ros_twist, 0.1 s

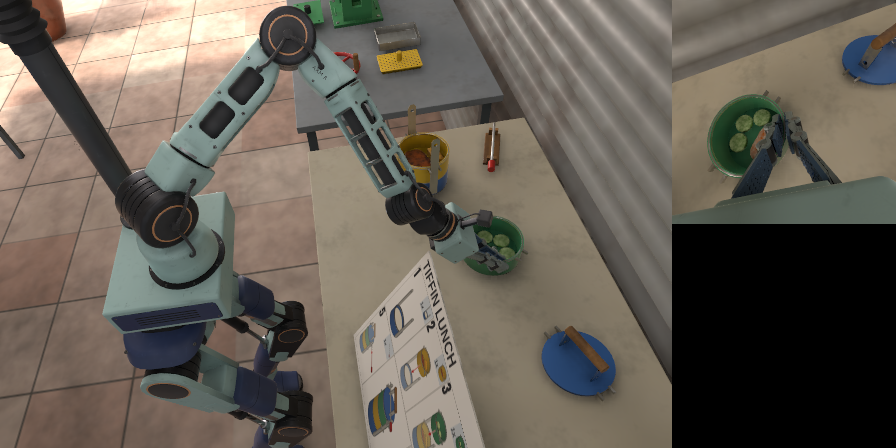R 650 -26 52, 65 -5 -75, -7 -100 1, 7. Base. Camera 354 -597 945, -3 64 -77, 99 -10 -12

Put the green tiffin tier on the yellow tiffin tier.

twist: {linear: {x: -0.002, y: 0.005, z: 0.040}, angular: {x: 0.00, y: 0.00, z: 0.00}}
gripper: {position: 0.000}
cmd_vel: {linear: {x: 0.000, y: 0.000}, angular: {z: 0.00}}
